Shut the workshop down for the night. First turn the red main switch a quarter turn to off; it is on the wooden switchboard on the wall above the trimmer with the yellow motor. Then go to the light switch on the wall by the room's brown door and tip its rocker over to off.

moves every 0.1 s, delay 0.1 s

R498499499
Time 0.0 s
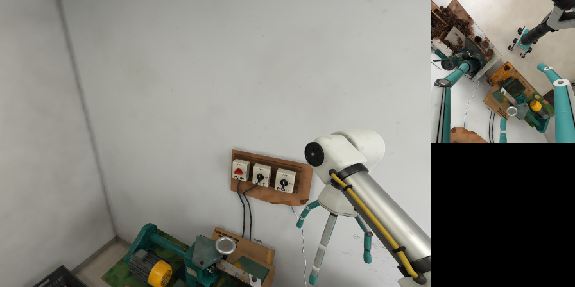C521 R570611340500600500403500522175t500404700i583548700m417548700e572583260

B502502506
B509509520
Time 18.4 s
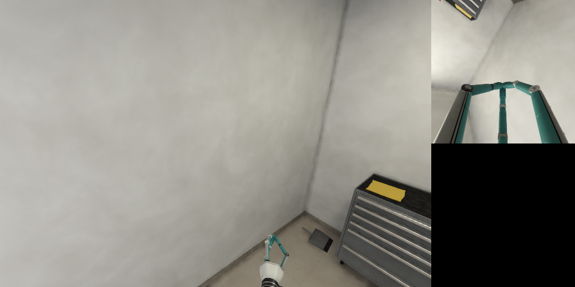C521 R563676410532500595405503532000t500493699i505502700m495502700e615650290

B503559583
Rm506497498 B503560585
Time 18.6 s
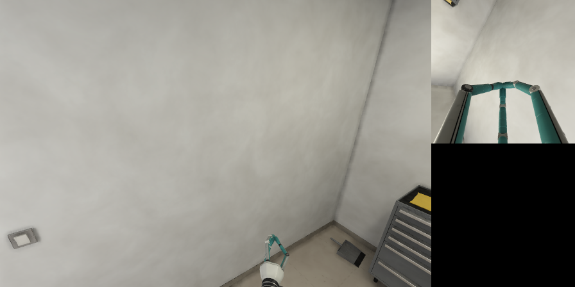C521 R563676410532500595405503532000t500493699i505502700m495502700e615650289

B503561586
B503562586
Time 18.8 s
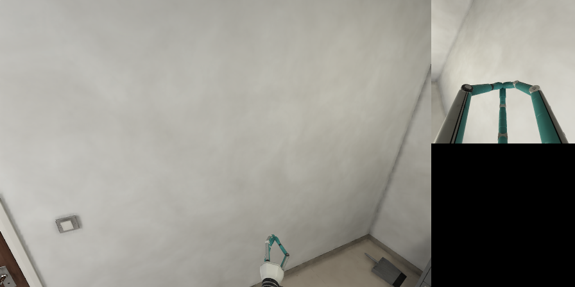C521 R563676409532500595405503532000t500493699i505502700m495502700e611650294

B502562586
B502561585
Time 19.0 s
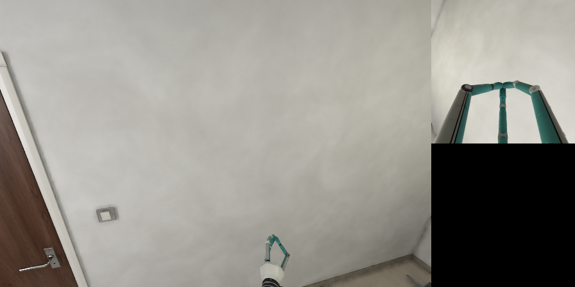C521 R563676409532500595405503532000t500493699i505502700m495502700e617650289

B503560584
B503558581
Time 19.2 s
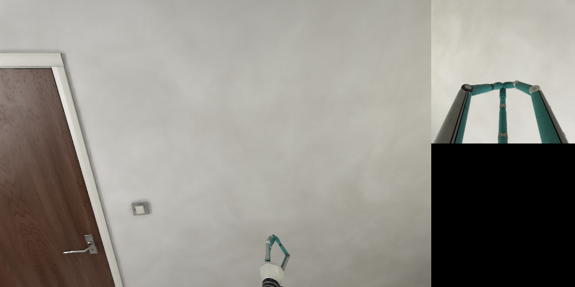C521 R564676409532500595405503532000t500493699i505502700m495502700e617651289

B503556578
B503553575
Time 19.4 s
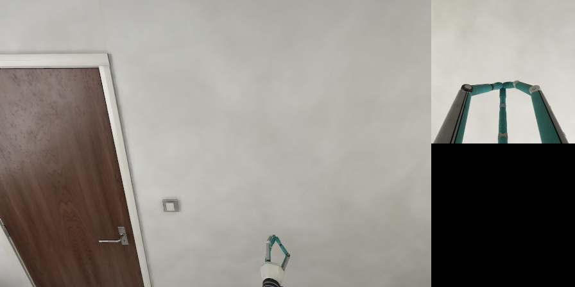C521 R564676409532500595405503532000t500493699i505502700m495502700e617651288

B503550571
B503547565
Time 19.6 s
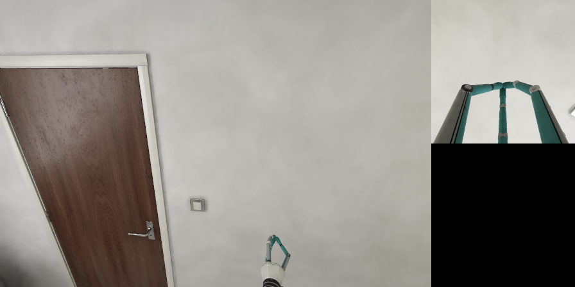C521 R565676409532500595405503532000t500493699i505502700m495502700e618651289

B503543560
B503538554
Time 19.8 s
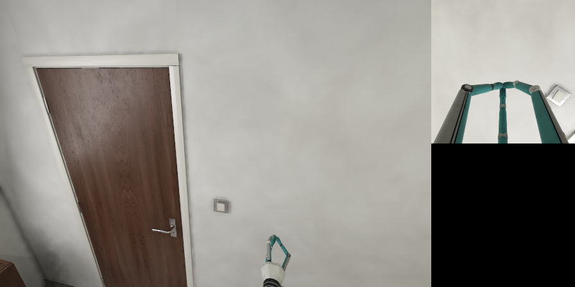C521 R565676409533500595405503532000t500493699i505502700m495502700e614651292

B502534547
B502529540
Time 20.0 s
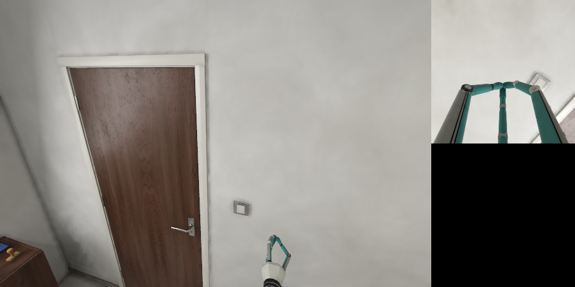C521 R566676409532500595405503532000t500493699i505502700m495502700e618651290

B502524534
B502518527
